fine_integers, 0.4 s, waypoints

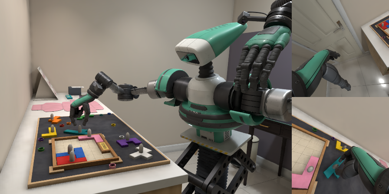R 530 -334 68, 0 0 -100, 86 -50 0, 12, tips 15 28 124, 15 67 126, 6 43 74, -10 40 66, -21 39 59. L 402 348 308, 0 0 -100, -100 0 0, 96, tips 15 12 123, 21 -106 124, 4 -106 125, -13 -107 122, -28 -104 102. Base. Camera 902 573 348, -63 -76 -16, -77 63 4
53048,-33394,6800,27202,15660,16,1245,1479,2752,12433,1488,6661,12568,585,4334,7387,-962,4000,6556,-2132,3932,5944,40169,34791,30819,22214,-22198,36,9600,1509,1200,12308,2107,-10570,12422,399,-10624,12529,-1252,-10686,12156,-2813,-10441,10220,0,0,0

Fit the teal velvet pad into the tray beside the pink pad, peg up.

53010,-33376,4451,27211,15653,9,400,1479,3252,12433,1596,5855,12579,569,4351,7417,-962,3999,6566,-2084,3862,5888,40178,34792,30814,22215,-22200,33,9600,1509,1199,12309,2108,-10570,12422,399,-10624,12529,-1252,-10686,12156,-2814,-10440,10220,-6,-1,1
